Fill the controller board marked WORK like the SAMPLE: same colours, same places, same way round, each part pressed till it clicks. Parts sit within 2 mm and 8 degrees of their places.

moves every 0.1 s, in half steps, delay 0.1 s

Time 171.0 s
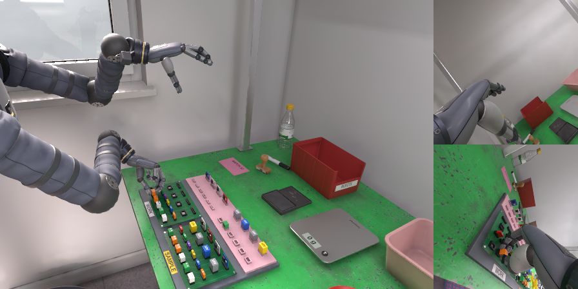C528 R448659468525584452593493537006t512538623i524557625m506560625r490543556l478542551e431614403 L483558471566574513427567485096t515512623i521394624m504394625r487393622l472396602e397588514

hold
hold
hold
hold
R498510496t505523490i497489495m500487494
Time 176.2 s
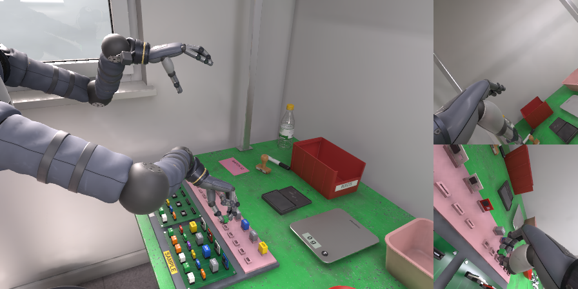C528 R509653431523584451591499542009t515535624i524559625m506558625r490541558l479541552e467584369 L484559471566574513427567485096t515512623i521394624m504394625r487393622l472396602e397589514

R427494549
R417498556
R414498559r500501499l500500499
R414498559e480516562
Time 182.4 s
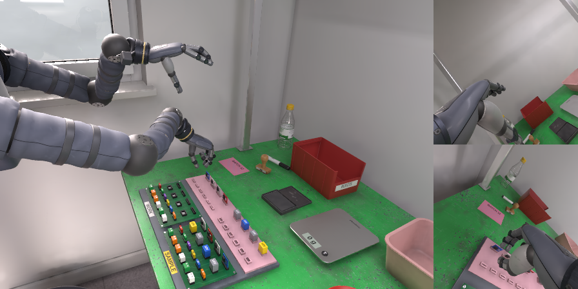C528 R491647493503600495591499541018t515531624i524563625m506563625r490540566l479539559e455588405 L484559471566574513427567485096t515512623i521394624m504394625r487393622l472396602e397589514

R516550507
R501540502504500500500
R498526501
R500512500
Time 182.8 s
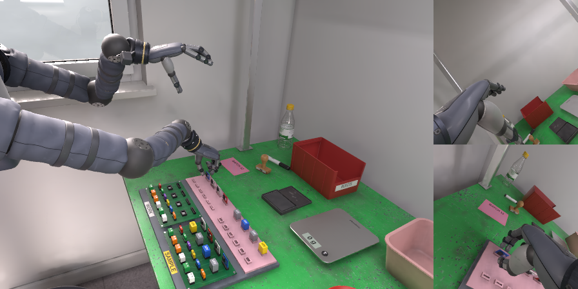C528 R494656495501600501591498542018t515531624i524563625m506563625r490540566l479539559e453591406 L484559471566574513427567485096t515512623i521394624m504394625r487393622l472396602e397589514

R500508500
hold
hold
hold
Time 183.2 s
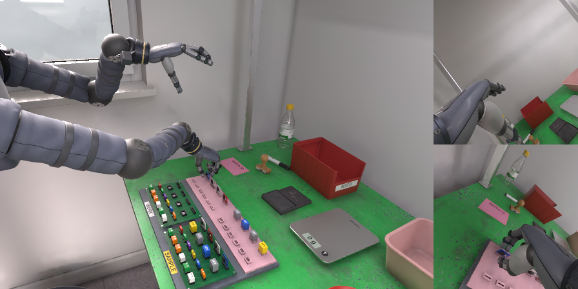C528 R494657495501600501591498542018t515531624i524563625m506563625r490540566l479539559e452592407 L484559471566574513427567485096t515512623i521394624m504394625r487393622l472396602e397589514

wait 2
Rt500504500i500496500m500495500
hold
R499500498t500504500i500496500m500494499
Rt500503500i500496500m500494499
Rt500503500i500496500m500495500
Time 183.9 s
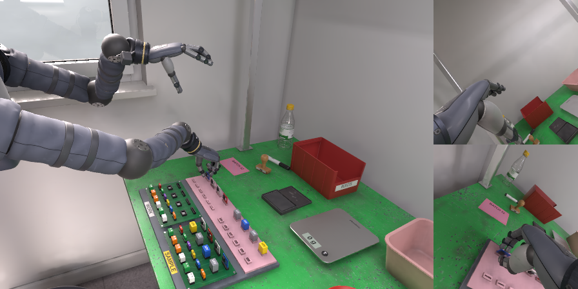C528 R494657495501600501591498542010t515534624i524559625m506558625r490540566l479539559e452592407 L484559471566574513427567485096t515512623i521394624m504394625r487393622l472396602e397589514

Rt500504500i500496500m500501500
Rt500499500i500495500
Rt500502499i499499500m500497499
Rt501508497i498497498m499494498r500500498l500500499
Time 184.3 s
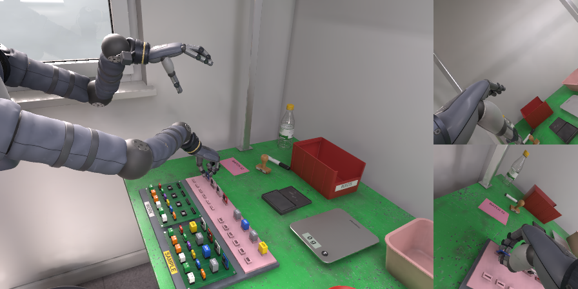C528 R494657495502600501591498542006t515536625i525556626m507557625r490540566l479539559e452592407 L484559471566574513427567485096t515512623i521394624m504394625r487393622l472396602e397589514

R500502500t501514495i498495497m499492497r500500497l500500497
Rt501514495i499494497m499492497r500500497
Ri499494498r500500497l501501497
R500496500r500500497
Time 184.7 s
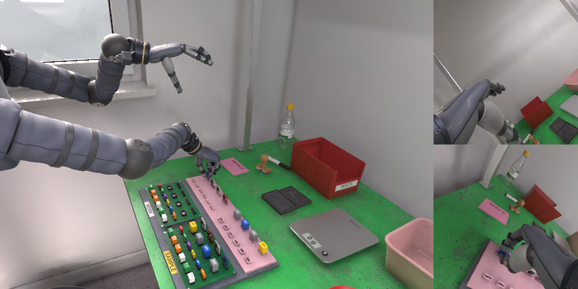C528 R494657495502600501591498542003t515537624i524556625m506555625r490540564l479539557e452592407 L484559471566574513427567485096t515512623i521394624m504394625r487393622l472396602e397589514

R500488500r500500497l501501498
R499476498r500500497l500500498e514486497
R499462498
R495462483497500499500r500501497l500500498
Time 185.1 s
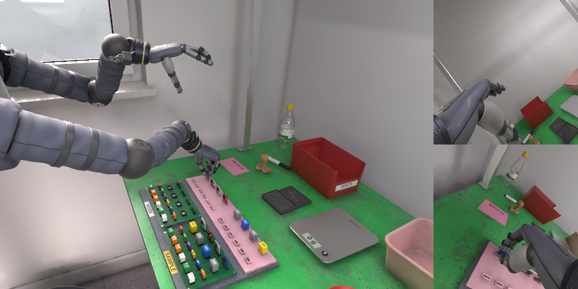C528 R494655495501600501591498542003t515537624i524556625m506555626r490540560l479540554e453590406 L484559471566574513427567485096t515512623i521394624m504394625r487393622l472396602e397589514

R488476455495500498500
R484492424492500497500
R478498405492500497500t501512496r499501499l500501499
R475500398490500498500
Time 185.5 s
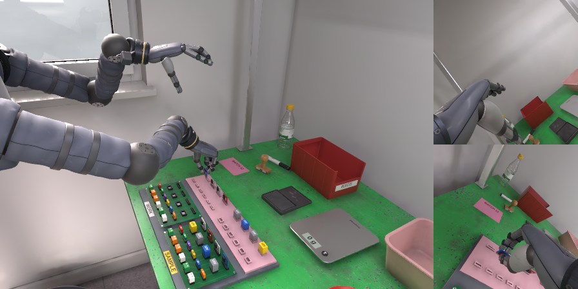C528 R492649486503600498591498542003t515537624i524556625m506555626r491541558l479540552e458590396 L483559471566574513427567485096t515512623i521394624m504394625r487393622l472396602e397589514

R473500399490500496500e522502411
R475502402490500496500m500493496r500501499l500501499
R477502408490500498500
R480506420491500499500
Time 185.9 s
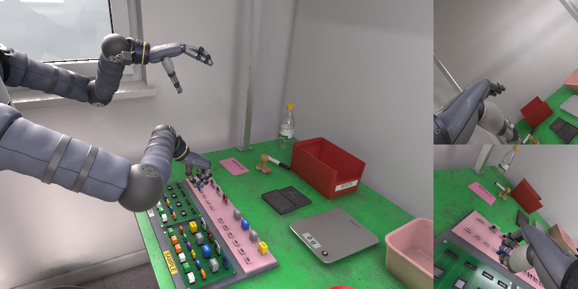C528 R487649464507599492591497542003t515537624i524556625m506555625r490542557l478541551e463592377 L484559471566574513427567485096t515512623i521394624m504394625r487393622l472396602e397589514

R485512437493500499500
R490516461495500498500
R496518484
R499516498
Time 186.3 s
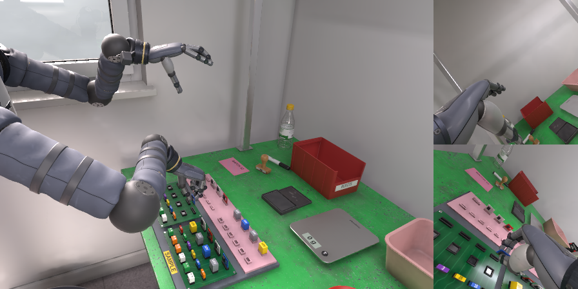C528 R484651450508599487591498542003t515537624i524556625m507555625r490542556l478542551e463593365 L484559471566574513427567485096t515512623i521394624m504394625r487393622l472396602e397589514

R501510502
R500504500
hold
hold
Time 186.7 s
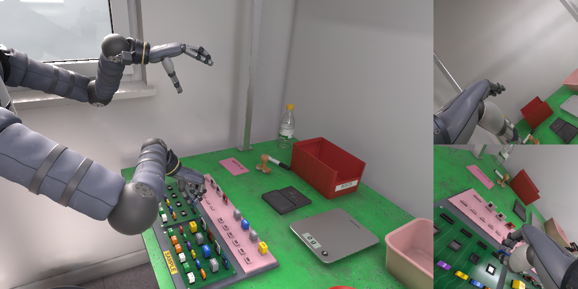C528 R484654450508599486591498542003t515537624i524556625m507555625r490542556l478542551e462594365 L484559471566574513427567485096t515512623i521394624m504394625r487393622l472396602e397589514

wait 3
R500504500500496500500t501519493i498491496m499489494r500501500
R501508502499494498500t502522491i498489495m499487493
R501508502499496498500
R499506503t502522491
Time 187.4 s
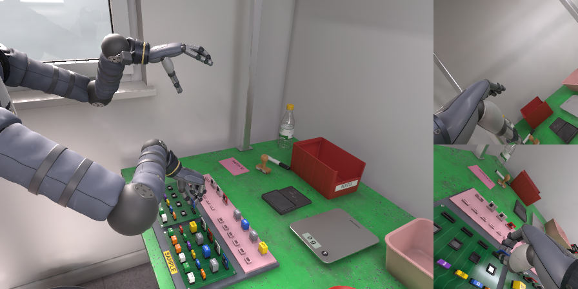C528 R484655450509599486590498544003t515537624i523555625m507554625r490543556l478542551e462594365 L484559471566574513427567485096t515512623i521394624m504394625r487393622l472396602e397589514

R497506499t502523491i498490496
R499508498503500501500
R501510493511500506500
R502512488519500509500e498498460
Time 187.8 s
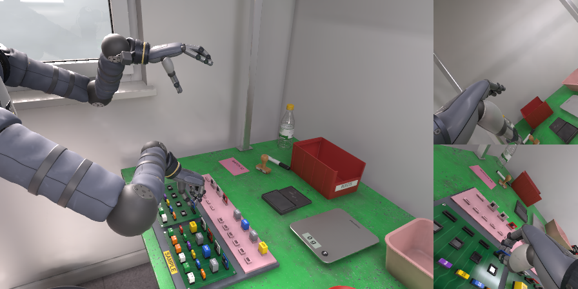C528 R484656450509599487589497545002t515537624i524554624m509554625r490543556l478542551e462594365 L483558471566574513427567485096t515512623i521394624m504394625r487393622l472396602e397589514

R502516488522500511500
R502516490516500508500
R501516493509500505500
R499512498503500503500
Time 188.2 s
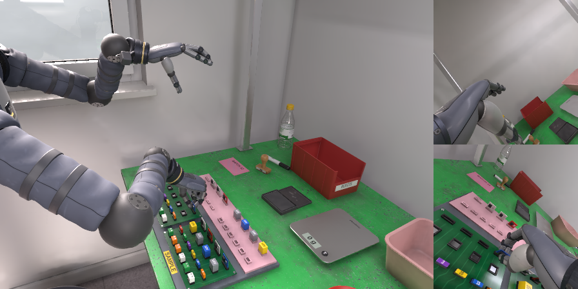C528 R484657449503600501590497544002t515537624i524554624m509554625r490543556l478542551e461594357 L483558471566574513427567485096t515512623i521394624m504394625r487393622l472396602e397589514

hold
R499508498
Rt503528487i497488495m496485491
R498510496499500498500t506541476i495481491m496478486
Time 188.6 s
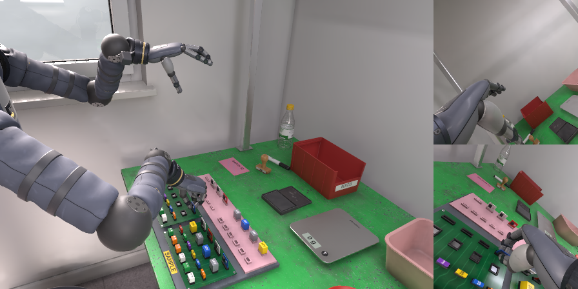C528 R484657449502600503590497544002t515537624i525554625m509554625r490543556l478542551e461594356 L483559471566574513427567485096t515512623i521394624m504394625r487393622l472396602e397589514

R498512496501500497500t506543474i494480490m495477485
R498516496t506543473i495479489
R500518494
hold
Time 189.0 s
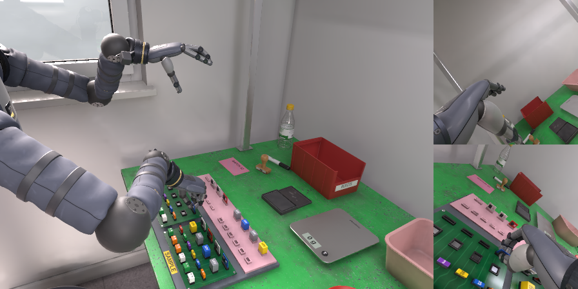C528 R484657449504600504589495544001t515538623i524555625m507554624r490543556l478542551e461595356 L483558471566574513427567485096t515512623i521394624m504394625r487393622l472396602e397589514

hold
R499508498t504533482i497483492m498482489
R499500498t501512496i499494498m499493497
R500498500498500501500t500499500i501501500m500501500
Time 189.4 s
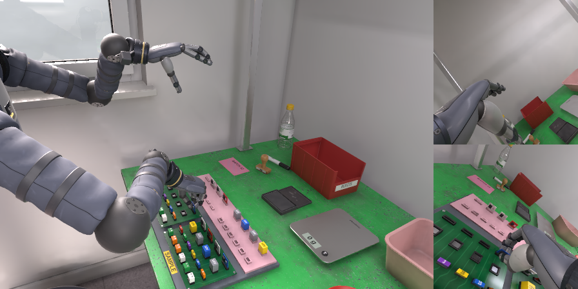C528 R484657449504600504589495545001t515539623i522555625m506554624r490543556l478542551e460595356 L483558471566574513427567485096t515512623i521394624m504394625r487393622l472396602e397589514

R499494498t501498500i501502500m501502500
R499478498t500497500i501503500m501503500
R501460502t500497500i500503500m500503500
R508446518t500495500i501505500m500505500r500498503l500498504
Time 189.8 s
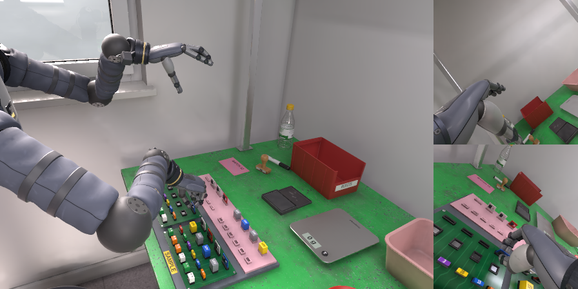C528 R484655448504600503589495545007t515536623i522558625m507558625r490543556l478542551e461594356 L484559471566574513427567485096t515512623i521394624m504394625r487393622l472396602e397589514

R515442537t500496501m499505500r500499503l500499503e518474534
R529456564498502501500i501502500r500498506l501498506e518478564
R540478587497502503500r500499505l500500503e511486591
R546492600499502503500r500500504l500500503e502492605
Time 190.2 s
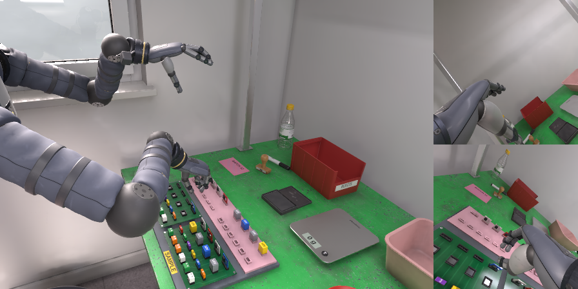C528 R487645456504600503590496544017t515531624i523563625m506563625r490541560l478540555e464590363 L484558471566574513427567485096t515512623i521394624m504394625r487393622l472396602e397588514

R546500600498504501500r500500502l500500502e493490604
R540518592r500500502
R534534577500502500500
R522548547r500500502l501500501
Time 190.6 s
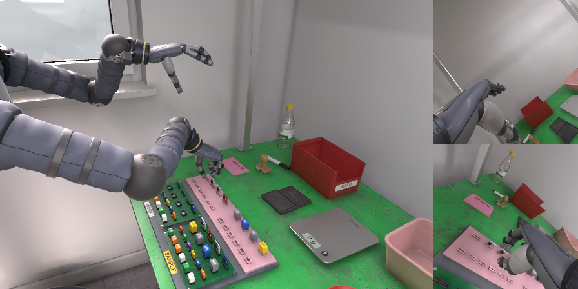C528 R497645477502600501591498542017t515531624i524563625m506563625r490541564l478540558e463588386 L484559471566574513427567485096t515512623i521394624m504394625r487393622l472396602e397588514

R510554520
R503546503
R500528500l500499501
R499514498
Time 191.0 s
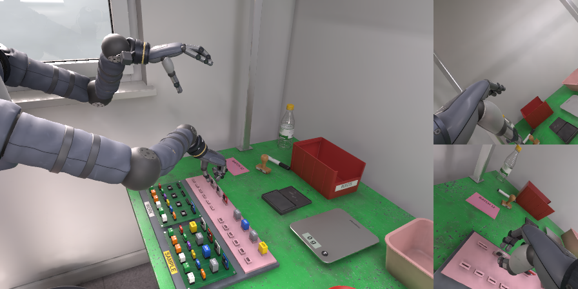C528 R500655483501600501591498542017t515531624i524563625m506563625r490541566l479540559e458591395 L484559471566574513427567485096t515512623i521394624m504394625r487393622l472396602e397588514

R499508498
hold
hold
R500500500
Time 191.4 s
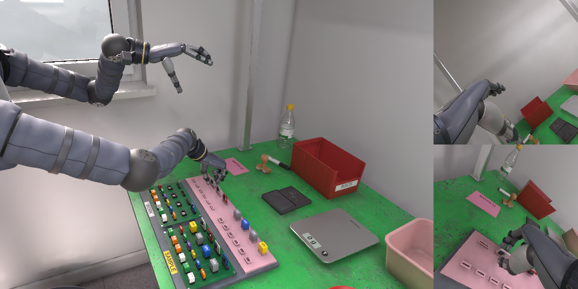C528 R500657483502600501591498542017t515531624i524563625m506563625r490541566l479539560e458592395 L484559471566574513427567485096t515512623i521394624m504394625r487393622l472396602e397588514

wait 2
Rt500505500i500496500m500496500
hold
R498500501t500505500i500495500m500495500
Rt500505500i500495500m500495500
Rt500505500i500495500m500495500
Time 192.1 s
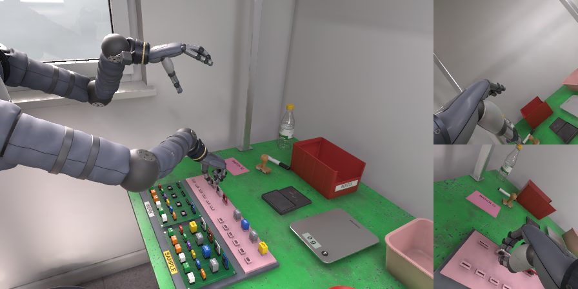C528 R500657483502600501591498542009t515535625i524559625m506559625r490541566l479539560e458592395 L484559471566574513427567485096t515512623i521394624m504394625r487393622l472396602e397589514

Rt500500499i500499500m500495500
Rt501506498i499498499m500499499r500500499l500500499
Rt501512496i499496498m500497498r500500497l501500498
Rt502517494i499494497m500495496l501500497
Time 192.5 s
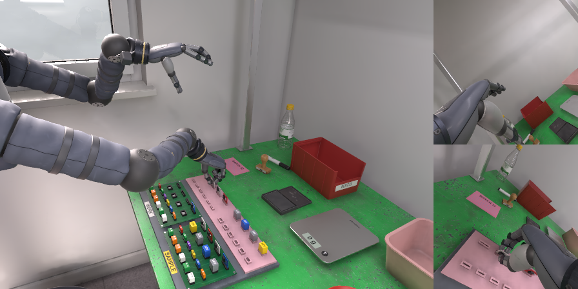C528 R500657483502600501591498542005t515536625i524556625m506556626r490541566l479539560e458592395 L484559471566574513427567485096t515512623i521394624m504394625r487393622l472396602e397589514

Rt501515495r500500497
Ri498493498m499493497r500500497l501500497
Rr500500497
R500496500r500500497l501501498
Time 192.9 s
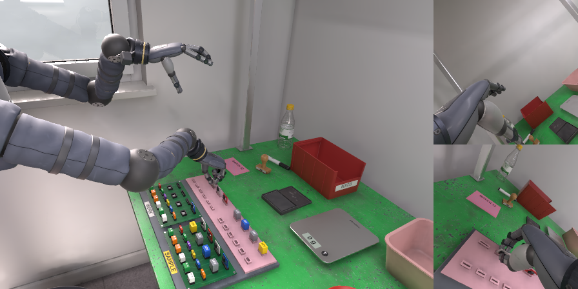C528 R500657483502600501591498542003t515539624i524557625m507557625r490541562l479539556e458592395 L484559471566574513427567485096t515512623i521394624m504394625r487393622l472396602e397589514

R500490500i499492497r500500497l500500498
R500478500
R500464500r500501497l500500498
R491462489497500499500e517484482
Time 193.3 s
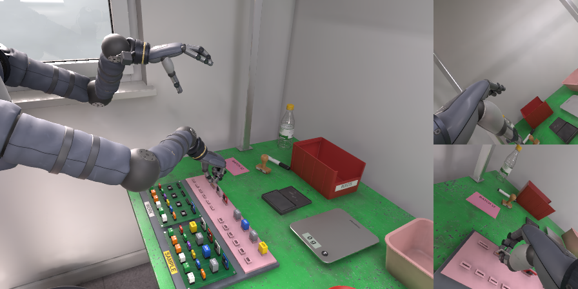C528 R500655483502600501591498542003t515538624i524556625m506556625r491540559l479539554e458591395 L484559471566574513427567485096t515512623i521394624m504394625r487393622l472396602e397589514

R473474472495500498500e517490469
R455490454490500498500i498493498r499501499l500501499
R440498438488500496500
R433500432487500495500
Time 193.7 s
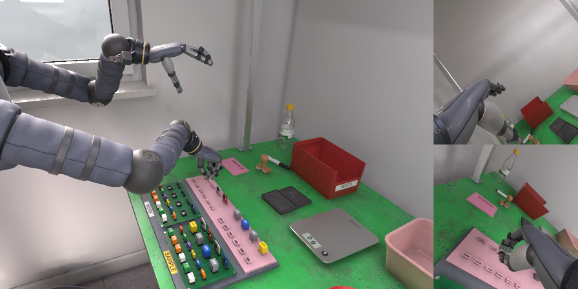C528 R494649478503600497591498542003t515538624i524556625m506556625r490542557l479540552e461590389 L484559471566574513427567485096t515512623i521394624m504394625r487393622l472396602e397588514

R437502435487500495500i499493497r500501499l500501500
R446508447490500496500e503506466
R461512462492500497500
R477516475493500499500
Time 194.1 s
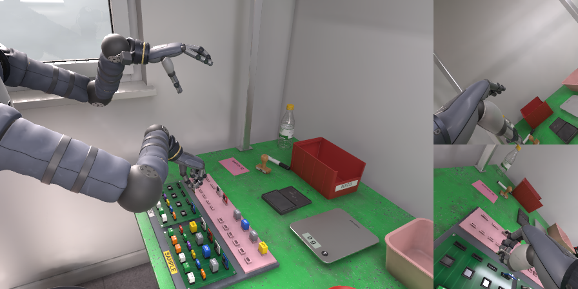C528 R481650464508599489591498542003t515538624i524556625m506556625r490543556l478541551e462592378 L483559471566574513427567485096t515512623i521394624m504394625r487393622l472396602e397589514

R489518489
R497516499
hold
R500504500
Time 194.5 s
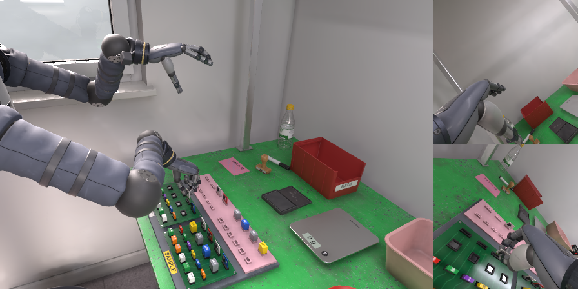C528 R478653461508599486591498542003t515538624i524556625m506556625r490543556l478541551e462594377 L484559471566574513427567485096t515512623i521394624m504394625r487393622l472396602e397589514

hold
R500500500
hold
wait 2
R498504501503502497500t503520492i498490496m500490495l500501500
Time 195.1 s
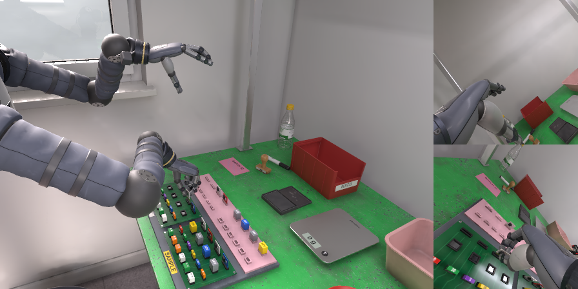C528 R478654461508599486591498542003t515538624i524556625m506556625r490543556l478541551e461594377 L484559471566574513427567485096t515512623i521394624m504394625r487393622l472396602e397589514

R496510502504504494500t503524490i497488495m499488494
R496512500502504495500
R499512498502502499500t503524490i497487495
R501510493510500504500
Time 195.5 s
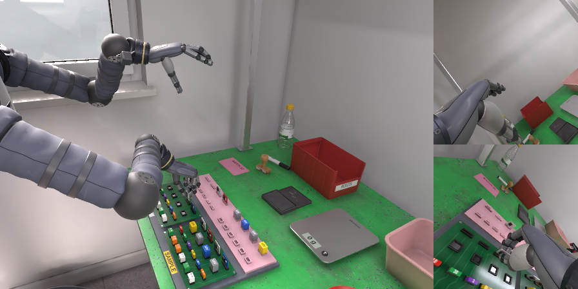C528 R478655461511599488591495540002t515539624i523556625m505556625r490543556l478542551e460595377 L484559471566574513427567485096t515512623i521394624m504394625r487393622l472396602e397589514

R504510488521500509500
R505512487522500511500
R504514488516500508500
R503514492509500505500
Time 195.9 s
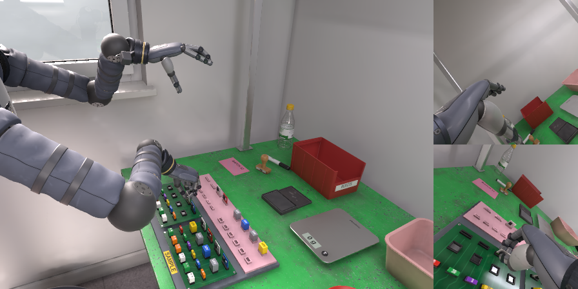C528 R479656460506600501592494540002t514538624i523555625m505556625r490543556l478542551e460597371 L483558471566574513427567485096t515512623i521394624m504394625r487393622l472396602e397589514

hold
hold
hold
R500514494500502500500t504529486i498485493m500487493
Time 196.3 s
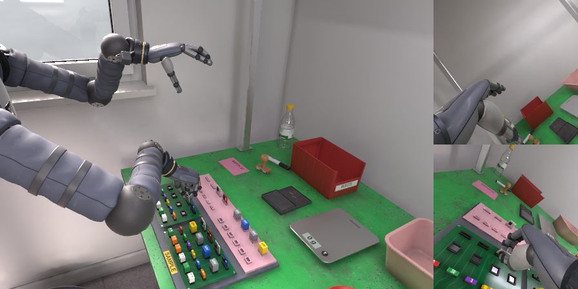C528 R479656460504600504592494540002t514538624i523555625m505555625r490543556l478542551e460597368 L483558471566574513427567485096t515512623i521394624m504394625r487393622l472396602e397589514

R498514494499502498500t507542475i496478489m500480488
R498518494499500498500t507544472i495477488m499479487
R500524494
R500528494
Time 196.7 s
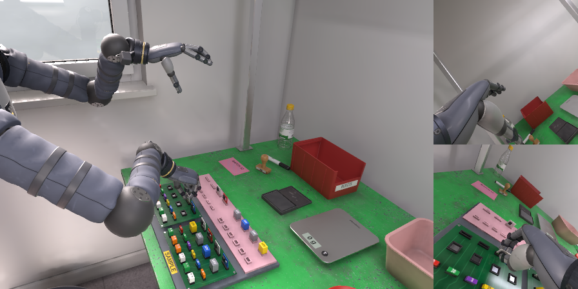C528 R478657460506600505592493539001t515539624i524555625m506555624r490543556l478542551e460598368 L483558471566574513427567485096t515512623i521394624m504394625r487393622l472396602e397589514

R500526494
Rt507544471
R500526494
hold
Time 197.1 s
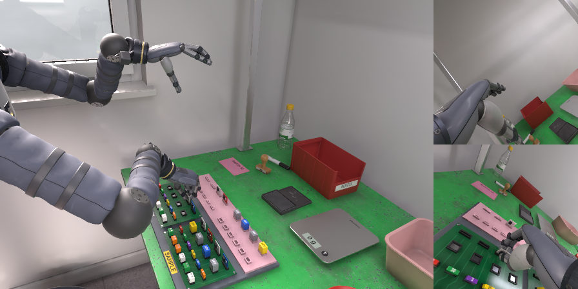C528 R479658460507600505592492539001t515539624i525555625m507556624r490543556l478542551e459598367 L483558471566574513427567485096t515512623i521394624m504394625r487393622l472396602e397589514

hold
R498514496t503525489i497488495m498488494e503496503
R500502500t500499500i500499500m500499500
R500498500t500498500i500501500m500501500
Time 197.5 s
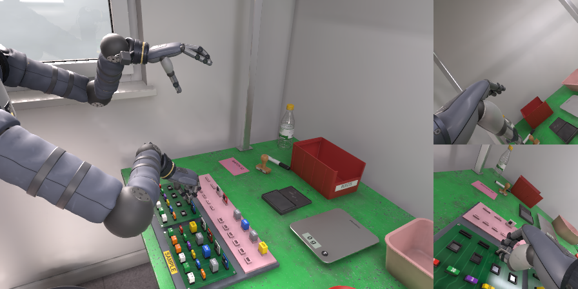C528 R479657460506600505592492539002t515539624i525555625m506556625r490543556l478542551e460597368 L483558471566574513427567485096t515512623i521394624m504394625r487393622l472396602e397589514

R500496500t500498500i500503500m501502500
R497482499t500498500i500504500m500503500
R502466499t500494500i500506500m500506500r500499502l500499501
R513452501i499505500r500497503l501498505
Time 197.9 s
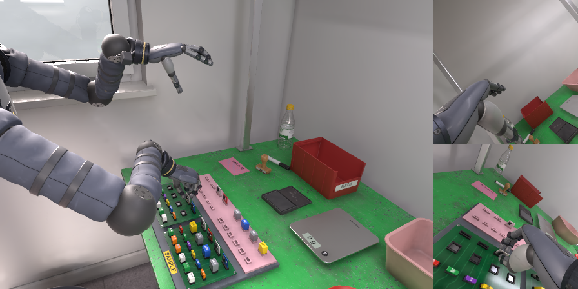C528 R478655460505600504592493539009t515535624i525559625m507559625r490543556l478542551e460597368 L484559471566574513427567485096t515512623i521394624m504394625r487393622l472396602e397589514

R530448500498500501500i499503500m500503500r500498506l500499503
R557458502497498503500l501498503
R583472502497498503500m499500500r500500503l501498503e519464503
R596488502497498503500r500500502e516468508
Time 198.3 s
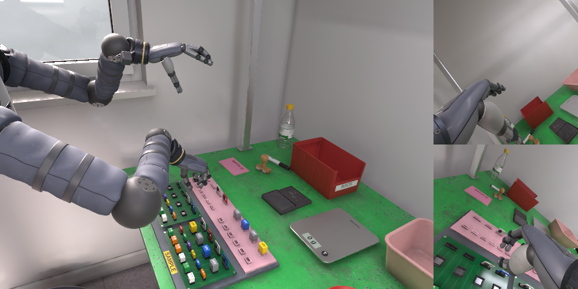C528 R487645460504600503592495540018t515530624i524563625m507563625r490540562l478539556e463592367 L483558471566574513427567485096t515512623i521394624m504394625r487393622l472396602e397589514

R597502503497498503500r500500502l500500502e512474514
R584522504499498503500r500500502
R568536502500498500500r500500502l500500501
R539546499500498500500r500500502l500500501
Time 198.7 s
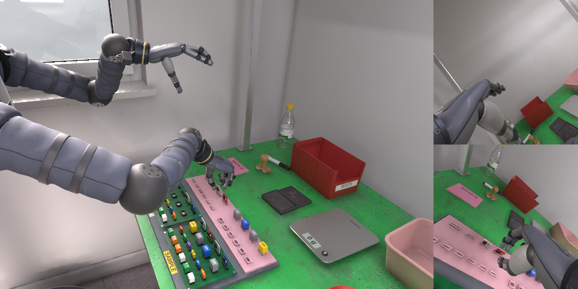C528 R507647461502600501591498541018t515530624i524563625m506563625r490540564l479539558e466586371 L484559471566574513427567485096t515512623i521394624m504394625r487393622l472396602e397589514

R515546500l500500501
R502536499
R498522501
R498514501
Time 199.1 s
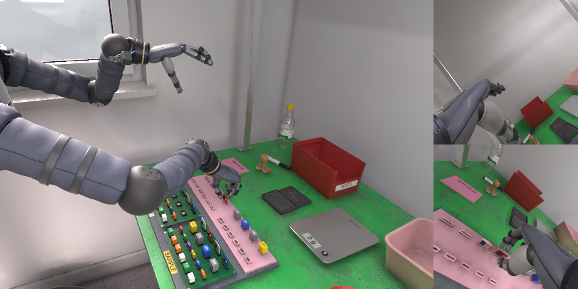C528 R510656461502600501591498542018t515530624i524563625m506563625r490540566l478539559e464589374 L484559471566574513427567485096t515512623i521394624m504394625r487393622l472396602e397588514

hold
R500502500
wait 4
Rt500504500i500495500m500496500
R499500498
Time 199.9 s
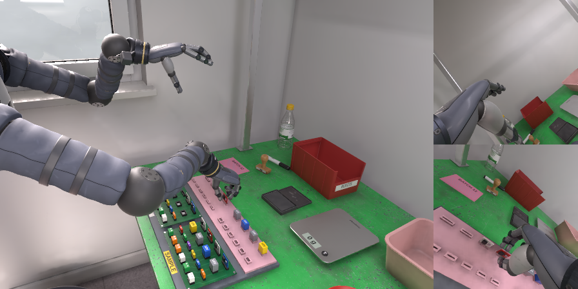C528 R510657461502600501591498542018t515530624i524563625m506563625r490540566l478539559e464590374 L484559471566574513427567485096t515512623i521394624m504394625r487393622l472396602e397589514

Rt500504500i500495500m500495500
Rt500504500i500495500m500495500
Ri500495500m500495500
Rt500504500i500494500m500495500
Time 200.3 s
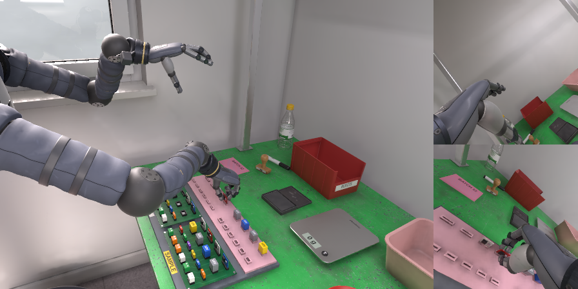C528 R510657460502600501591498542008t515535624i524557626m506558625r490540566l478539559e464590374 L484559471566574513427567485096t515512623i521394624m504394625r487393622l472396602e397589514

Rt500501500i499498500m501500500
Rt501506498i498497498m500498499r500500499
Rt501512496i498495497m500496497r500500497l501501498
Rt501515495i498492497m499494497l501501497
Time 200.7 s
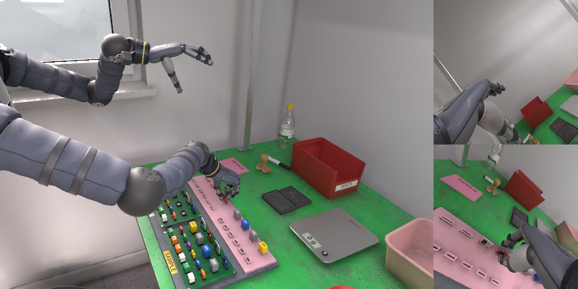C528 R510657461502600501591498542005t515535625i524555626m507556626r490540566l478539559e464590374 L484559471566574513427567485096t515512623i521394624m504394625r487393622l472396602e397589514

Rr500500497
Rm499494497r500500497l501500498
R500494500r500500497l500500498
R500486500r500500497l500500498
